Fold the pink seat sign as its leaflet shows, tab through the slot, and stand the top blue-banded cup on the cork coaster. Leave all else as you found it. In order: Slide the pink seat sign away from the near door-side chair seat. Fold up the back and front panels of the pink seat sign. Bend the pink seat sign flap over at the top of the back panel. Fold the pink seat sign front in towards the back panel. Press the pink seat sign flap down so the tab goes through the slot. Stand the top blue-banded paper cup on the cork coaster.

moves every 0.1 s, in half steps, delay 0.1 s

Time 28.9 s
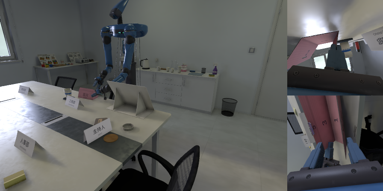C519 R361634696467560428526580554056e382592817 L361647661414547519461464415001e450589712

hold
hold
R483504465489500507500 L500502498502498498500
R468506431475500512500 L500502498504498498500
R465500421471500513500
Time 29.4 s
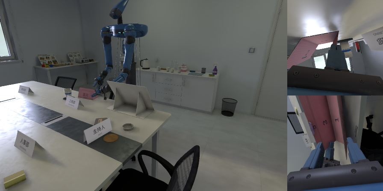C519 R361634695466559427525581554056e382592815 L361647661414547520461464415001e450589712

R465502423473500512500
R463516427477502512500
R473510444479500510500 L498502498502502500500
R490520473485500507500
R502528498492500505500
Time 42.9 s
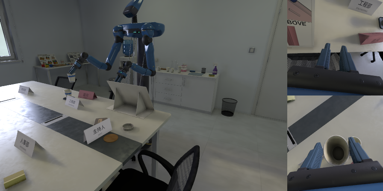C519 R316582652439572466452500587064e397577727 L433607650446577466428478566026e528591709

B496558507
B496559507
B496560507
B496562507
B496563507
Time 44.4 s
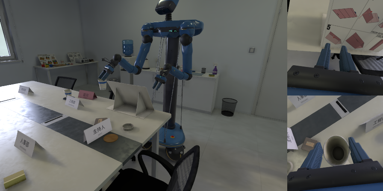C519 R412582584442572461444500583064e486577665 L529607591449576461423478559026e619591659

B496561507
B496561507
B496559507
B496557507
B497555507
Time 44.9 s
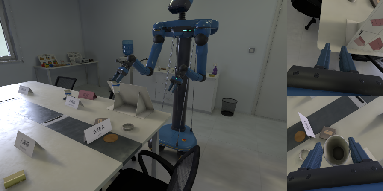C519 R445582563443572460442500582064e517577647 L561607574450576460421478557026e649591644

B497553506
B497551506
B497549506
B497547505
B497545505
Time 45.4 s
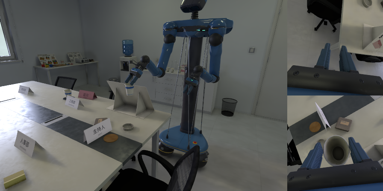C519 R474582546444572459440500580064e543577631 L590607559451576459420478555026e676591632

B497542505
B498538505
B498536504
B498533504
B498530503
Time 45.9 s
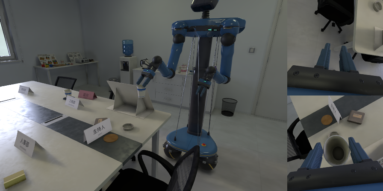C519 R496582534445572457439500579064e564577620 L612607549451576458419478554026e696591623

B498527503
B498524503
B499521503
B499517502
B499514501
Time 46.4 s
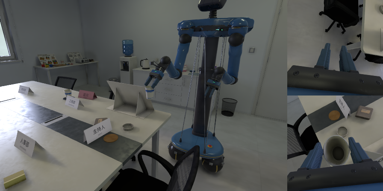C519 R511582526445572457438500578064e577577613 L626607543452576457418478553026e710591617

B499510501
B500507501
hold
B501502500
B503502500
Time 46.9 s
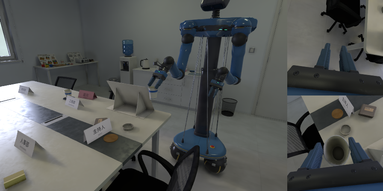C519 R516582523445572457438500578064e582577610 L631607540452576457418478553026e715591615

B507504500
B511506500
B514508500
B517509500
B520511500
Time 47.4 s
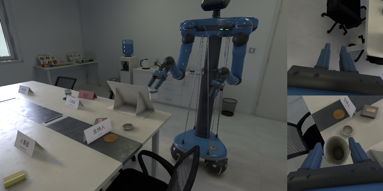C519 R516582518446572456438500578064e582577605 L631607535452576457418478553026e715591610

B523513500
B525515500
B528516500
B531517500
B533518500
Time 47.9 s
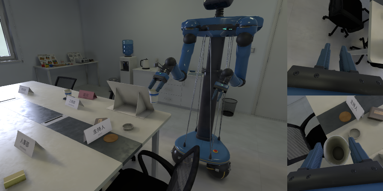C519 R516582503446572456438500578064e583577590 L632607521452576457418478553026e715591595

B534520500
B535521500
B537521500
B538521501
B539522501
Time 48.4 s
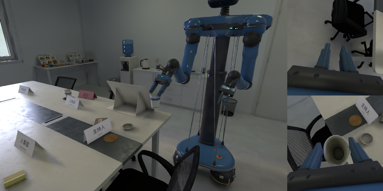C519 R517582481446572457438500578064e583577568 L632607498452576457418478553026e716591573

B540523500
B540523500
B539522500
B538522500
B538521500
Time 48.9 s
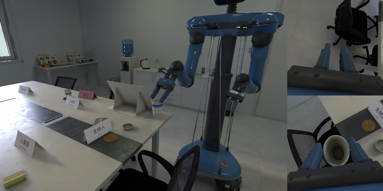C519 R518582456446572457437500578064e584577543 L633608473452577457418478552026e717591549

B537521500
B536520500
B534519500
B532518501
B529517500
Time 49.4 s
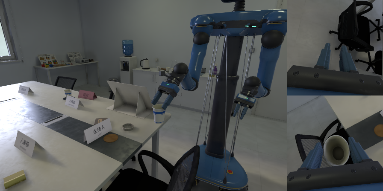C519 R518582433446572457437500578064e585577520 L634608450452577457418478552026e717591526

B527516500
B525514500
B522512500
B519511500
B516509500
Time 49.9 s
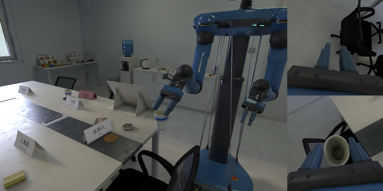C519 R519582417446572457437500578064e585577504 L634607435452576457418478552026e718591509

B512507500
B509505500
B506504500
hold
hold
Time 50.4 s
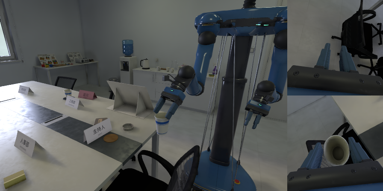C519 R519582409446572457437500578064e585577496 L634607426452577457418478552026e718591502

hold
R475520540500508500500
R451540579500514500500
R442550593500516500500
R442548593500518500500
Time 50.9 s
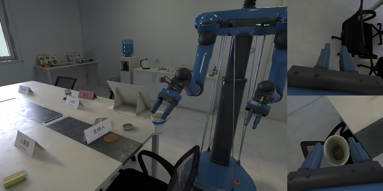C519 R514587417443572460442500581064e585580502 L635607426452576457418478552026e718591502

R442548593500520500500
R442546591500520500500
R444548591500518500500
R444548591500518500500
R444548593500520502500
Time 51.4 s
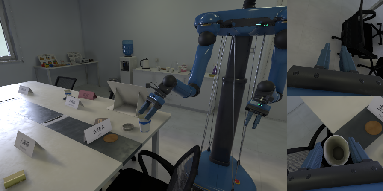C519 R498600443438572470456500590064e586585515 L635607426452576457418478552026e718591502

R444546593500520502500
R444548593500520500500
R444548591500520500500
R444548591500520500500
R447544587500520500500
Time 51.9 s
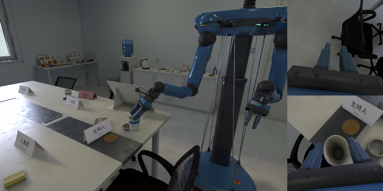C519 R483612466433572480472501596064e585587524 L635607426452576457418478552026e718591502

R469526553500514500500
R489508517
R500498500
hold
hold
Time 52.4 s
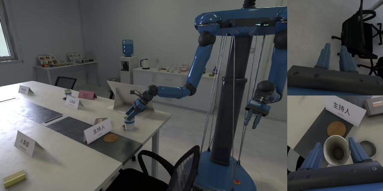C519 R474620480432572488484501599064e584587526 L635607426452576457418478552026e718591502

hold
R469504495
R439508489
R427506488
R425506489
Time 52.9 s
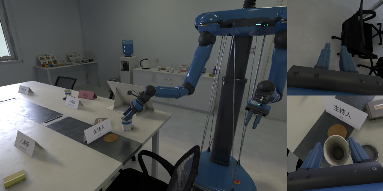C519 R468621479432572488484501599064e578585523 L635607426452576457418478552026e718591502

R427510490
R431514492
R433524492500500500500
R439532491
R465532495
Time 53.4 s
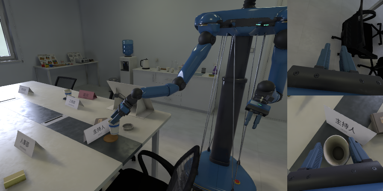C519 R448625476432572488484500599064e560574517 L635607426452576457418478552026e718591502

R490528499
R500524502
R502514502
R502508500
hold
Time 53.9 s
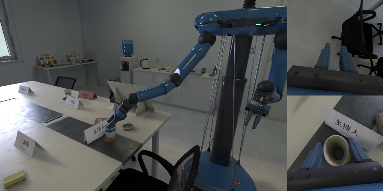C519 R444632475432572488483500599064e554568514 L635607426452576457418478552026e718591502

hold
hold
R500502502500500500530
hold
hold
hold
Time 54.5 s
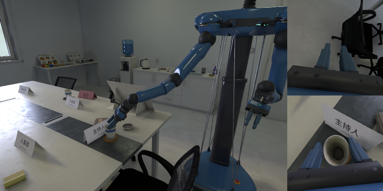C519 R444632475431572488483500599064e553568514 L635607426452576457418478552026e718591502

hold
hold
hold
hold
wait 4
R506486501
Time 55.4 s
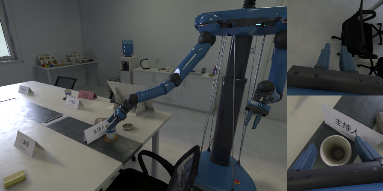C519 R444633475432572488484500599094e553568514 L635607426452576457418478552026e718591502

R514462503
R531446505
R551440510
R567442512
R575442511
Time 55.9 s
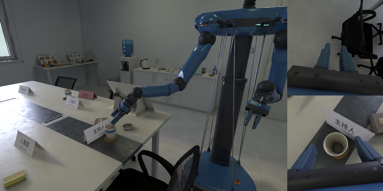C519 R452621477432572488484500599094e562576518 L634607426452577457418478552026e718591502

R577444513
R577446513
R561458509
R528480504
R506496501
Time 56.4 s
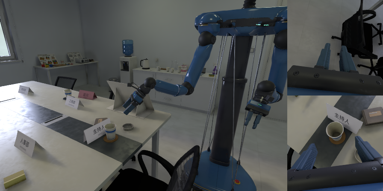C519 R471607480431572488483500599094e578585524 L635607426452576457418478552026e718591502

hold
hold
hold
hold
hold
hold
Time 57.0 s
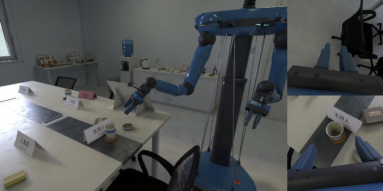C519 R471607480432572488484500599094e579585524 L635607426452576457418478552026e718591502

hold
hold
hold
hold
hold
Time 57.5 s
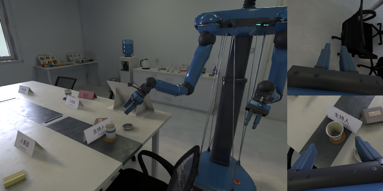C519 R471607480432572488484500599094e579585524 L635607426452576457418478552026e718591502

hold
hold
hold
hold
hold
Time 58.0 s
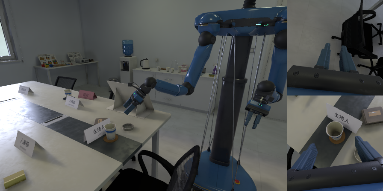C519 R471607480432572488484500599094e579585524 L635607426452576457418478552026e718591502

done
